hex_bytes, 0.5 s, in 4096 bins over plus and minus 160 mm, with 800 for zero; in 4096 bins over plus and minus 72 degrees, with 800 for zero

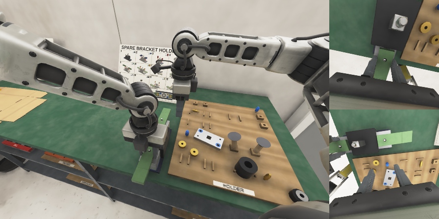R 53 285 347, 1 100 0, 15 0 99, 52. L -51 367 221, 0 100 0, 97 0 -25, 36. Base. Head -20 40. Camera 1257, 0 65 76, 100 0 0

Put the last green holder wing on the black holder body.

8008008008008008008798037FC882800800800C47800800800800800
